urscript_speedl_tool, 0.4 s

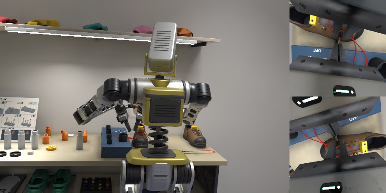R -37 439 1728, -28 95 16, -3 -17 98, 13. L -75 448 1727, 41 90 17, 3 17 -98, 2. Base. Camera 554, 1 13 99, 100 -6 0

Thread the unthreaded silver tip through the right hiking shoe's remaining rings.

speedl(in_tool([0.008, -0.002, 0.007, 0.00, 0.00, 0.00]), a=5) # right
rq_move(255) # right
speedl(in_tool([-0.001, 0.001, -0.003, 0.02, -0.03, 0.00]), a=5) # left
rq_move(255) # left
set_base([0.000, 0.000, 0.000])
